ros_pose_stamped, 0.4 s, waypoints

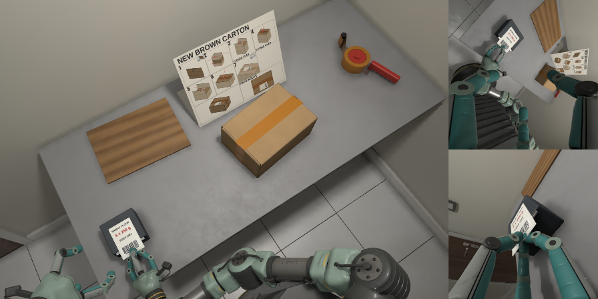R 642 -12 76, 85 -49 -20, -18 10 -98, 0, tips 0 -8 147, 6 5 146, -6 4 147. L 612 70 426, 9 -54 -84, 73 -53 42, 88, tips 0 52 146, 45 -26 147, -45 -26 147. Base. Camera 314 -13 1252, 19 -35 -92, -88 -47 0
right_pose: {position: {x: 0.6422, y: -0.0122, z: 0.0760}, orientation: {x: -0.392, y: 0.670, z: -0.546, w: 0.315}}
right_gripper: {position: 0.0000}
right_thumb: {thumb_x: 0.0000, thumb_y: -0.0077, thumb_z: 0.1469}
right_index: {index_x: 0.0061, index_y: 0.0045, index_z: 0.1462}
right_middle: {middle_x: -0.0059, middle_y: 0.0044, middle_z: 0.1466}
left_pose: {position: {x: 0.6121, y: 0.0696, z: 0.4260}, orientation: {x: 0.872, y: 0.397, z: -0.076, w: 0.274}}
left_gripper: {position: 0.0883}
left_thumb: {thumb_x: 0.0000, thumb_y: 0.0524, thumb_z: 0.1465}
left_index: {index_x: 0.0452, index_y: -0.0262, index_z: 0.1467}
left_middle: {middle_x: -0.0449, middle_y: -0.0258, middle_z: 0.1466}
base: {forward: 0.0000, left: 0.0000, turn_left: 0.000}

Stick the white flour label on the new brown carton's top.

right_pose: {position: {x: 0.6334, y: -0.0067, z: 0.1657}, orientation: {x: -0.392, y: 0.671, z: -0.546, w: 0.315}}
right_thumb: {thumb_x: 0.0000, thumb_y: 0.0012, thumb_z: 0.1427}
right_index: {index_x: -0.0027, index_y: -0.0018, index_z: 0.1405}
right_middle: {middle_x: 0.0042, middle_y: -0.0021, middle_z: 0.1406}
left_pose: {position: {x: 0.6120, y: 0.0694, z: 0.4260}, orientation: {x: 0.873, y: 0.397, z: -0.075, w: 0.274}}
left_gripper: {position: 0.0879}
left_thumb: {thumb_x: 0.0000, thumb_y: 0.0528, thumb_z: 0.1464}
left_index: {index_x: 0.0455, index_y: -0.0263, index_z: 0.1467}
left_middle: {middle_x: -0.0452, middle_y: -0.0259, middle_z: 0.1466}
base: {forward: 0.0000, left: -0.0001, turn_left: 0.000}
